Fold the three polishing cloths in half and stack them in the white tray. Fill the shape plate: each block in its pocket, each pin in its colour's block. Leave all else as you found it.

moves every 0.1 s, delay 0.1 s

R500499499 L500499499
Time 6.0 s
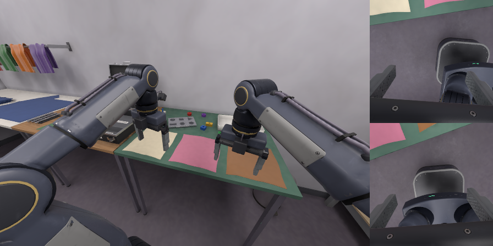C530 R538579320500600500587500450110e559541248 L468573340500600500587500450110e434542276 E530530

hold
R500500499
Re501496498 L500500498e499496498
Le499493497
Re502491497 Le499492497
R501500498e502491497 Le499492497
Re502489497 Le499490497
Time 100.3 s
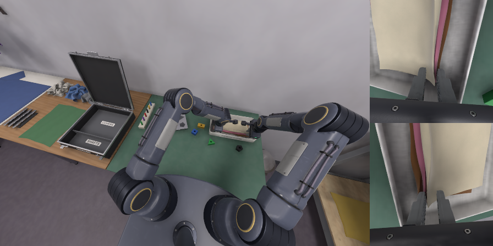C554 R607686362506596529520470593016e595567298 L554686373507596529479529407017e491582335 E514554

R498495495 L498495495
R497491492500500499500 L498491492
R497486491 L497486491500499500500
R497483492 L497483492
R497482493499500500500 L498481494
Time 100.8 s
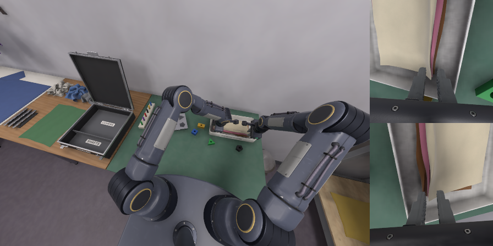C554 R606681359507595529520470593016e594563295 L553681370506596529480530407017e490578334 E514554

R498481496498500500500 L498481496498500500500
R499479498497500501500e496491494 L498480497496500501500
R499480499495500501500e496492495 L499480499495500501500
R499480499495500501500 L499481499495500501500
R498482499495500501500 L499482499496500501500
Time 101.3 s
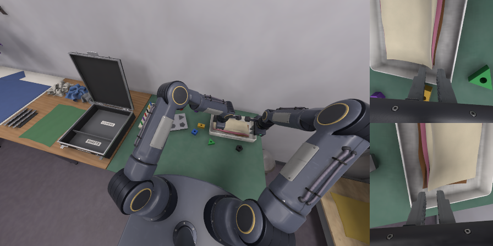C554 R606671357505597523521476595016e592557291 L553671369505597523480524405017e487573333 E514554

R499486499497500501500 L499487499497500501500
R499491499498500500500 L499492499498500500500
R499496499499500500500
hold
L499499499
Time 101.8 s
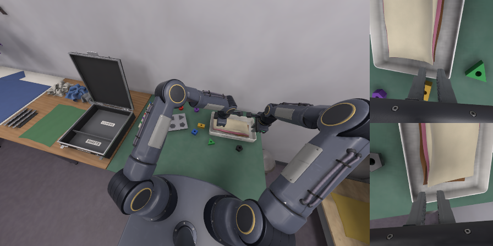C554 R606666357504598519521480596016e591555289 L553666369504598519479520404017e485572333 E514554

hold
R499500500500501500540 L497498499500499500514
R498500500500503500500 L492498497499498500500
R497500501499505501500 L486497495499496500500
R496500502499507501500 L481496494499494500500e486493502
R496500503499510501500 L476496491498492499500
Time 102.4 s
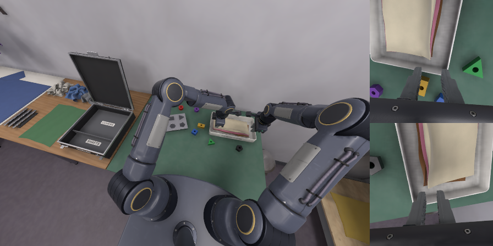C554 R605667358504598518526482595023e591556290 L549666367503598519484519403031e483570333 E514554

R495500504499512502500 L471495489497490499500
R494500504499514502500 L466494488496488500500
R493501505499515502500 L462493486496487500500
R493501506498516502500 L459492485496486499500
R493500506498517503500 L458492485496485499500
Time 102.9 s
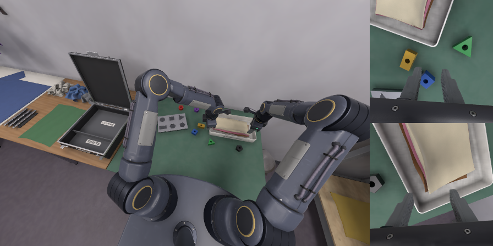C554 R603668360505599515550485586056e587557294 L532663361501599513505513401031e471562332 E514554

R493501505498517503500 L460493486496486500500
R493501505499517503500 L459492485495486500500
R493501505499517503500 L459492484495486500500
R493501505498517502500 L459492485496486500500
R493501506498517502500 L459493485496485500500
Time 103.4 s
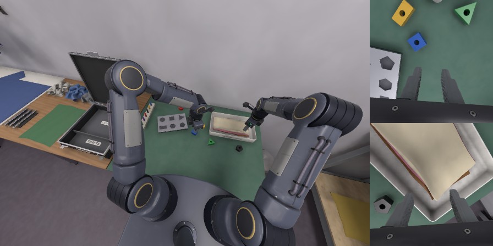C554 R599669364503599510575491566056e583559299 L510659354500600506531506405031e456553326 E514554

R493502506498517502500 L458493485495485499500
R492503506499517502500 L460495485496486499500
R491505505499517502500 L460497486498485500500
R491506505499517502500 L460499486499484501500
R491506506499517501500 L460501487500484500500
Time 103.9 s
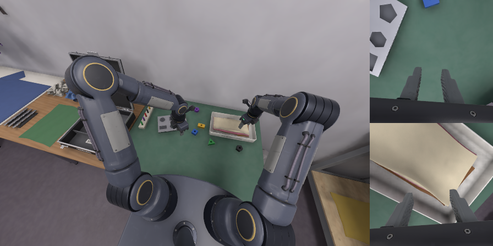C554 R595671367502600506592496539056e579562304 L488657346500600500556500417031e441545316 E514554

R491506506499517501500 L459501487500484500500
R489506506498517501500 L459501487500483500500
R491506506498517501500 L460501487500484501500
R490507506499517501500 L459501487500484501500
R491506505499517501500 L460501487500484500500
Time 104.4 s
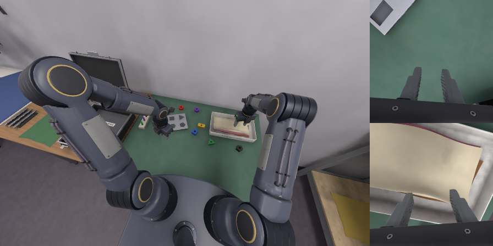C554 R591675371501600502600498507056e573567309 L466658340500600500579500438031e432540304 E514554

R491506506499517501500 L459501486500483500500
R492508505499515501500 L462501487500485500500
R493510504499512501500 L466501488500486500500
R495515503499508501500 L471501490500488501500
R497519501500504500500 L475500491499490501500
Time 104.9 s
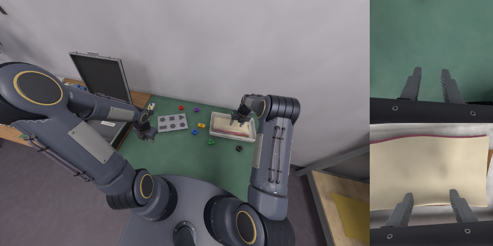C554 R587679374500600500598500482056e569572314 L448659334501600500592500461031e426537293 E514554

R499519500 L481500494500492500500
R499515499 L485500495500494500500
R500509499 L491500496500496501500
R500504499
L500499499500500500500
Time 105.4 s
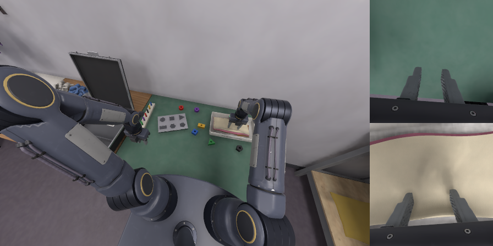C554 R586688375500600500598500478056e569578317 L438659331500600500597500475031e424536289 E514554

hold
hold
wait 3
R501499499 L501500499
L502500499
R501500499
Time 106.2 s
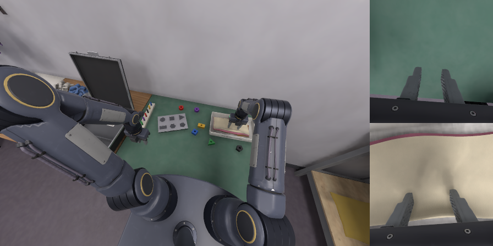C554 R586688375500600500598500478056e569578317 L438659331500600500597500474031e424536289 E514554

hold
L500499499
hold
R500499497
R500499495e496499500
R499499494
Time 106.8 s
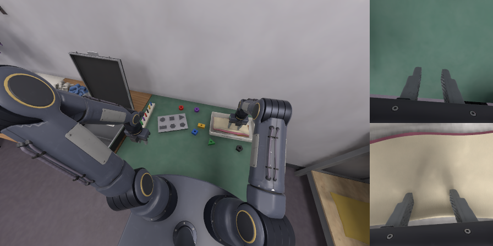C554 R586688374500600500598500478056e569578317 L438659331500600500597500474031e424536289 E514554

R498499492
R498499489
R498499487
R497499487
R497499487
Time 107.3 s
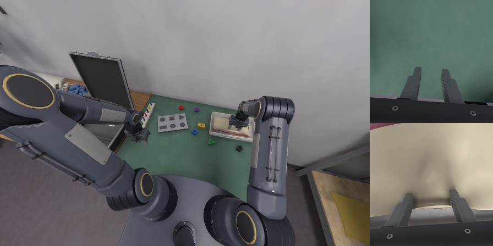C554 R585688369500600500598500478056e568575315 L438659331500600500597500474031e424536289 E514554

R498500487
R498500487
R498499487
R498497489
R498493493
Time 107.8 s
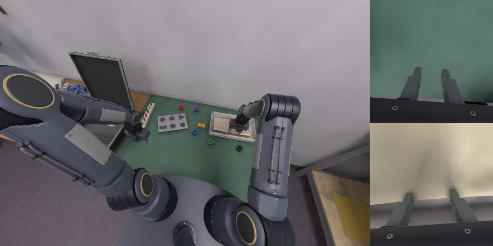C554 R583688363500600500598500478056e567570313 L438659331500600500597500474031e424536289 E514554

R499489496
R500487498
R501487499
R501487499
R501487499
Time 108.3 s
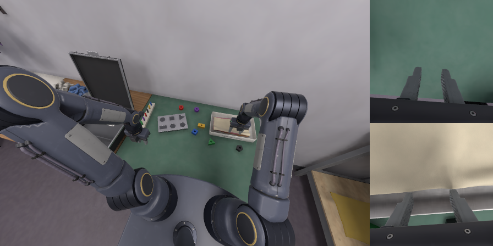C554 R583682361500600500598500478056e567566311 L438659331500600500597500474031e424536289 E514554

R501486499
R500487499
R500489499
R501491499
R501493499
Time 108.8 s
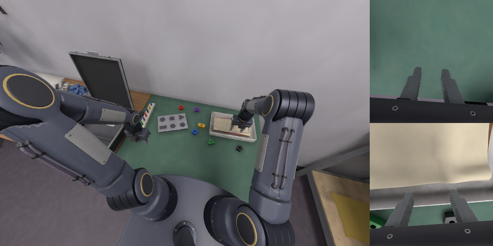C554 R583675362500600500598500478056e567562308 L438659332500600500597500474031e424536289 E514554

R501495499
R500497499
hold
R500499499
hold
R500499498
R501499493500501500500
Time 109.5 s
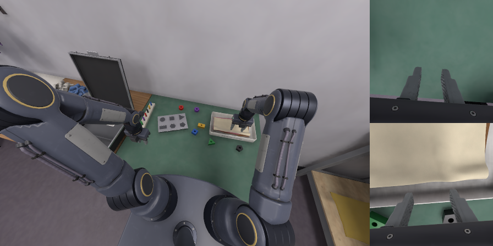C554 R583674361500600500598500478056e567561307 L438659332500600500597500474031e424536289 E514554

R503499487500503500500
R504500480500506500500
R505500473500507501500
R505499471500508501500
R506500471500508500500
